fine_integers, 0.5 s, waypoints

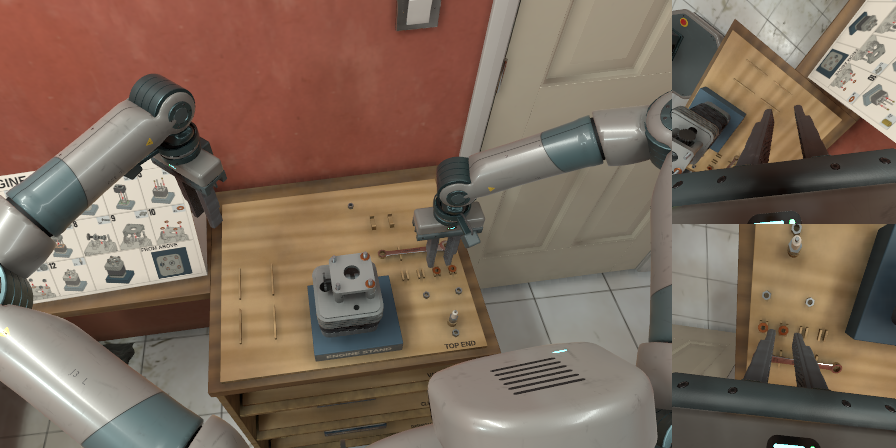R 555 -104 69, 0 0 -100, 0 100 0, 27. L 585 348 284, 0 0 -100, 69 73 0, 32. Base. Camera -5 151 1017, 59 -4 -81, -12 -99 -4
55459,-10361,6878,-62,31391,33,2674,58481,34774,28404,-11571,-29194,-57,3213,0,0,0

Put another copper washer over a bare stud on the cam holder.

55491,-10459,3083,76,31403,18,2674,58487,34795,28381,-11572,-29193,-49,3214,0,-9,1
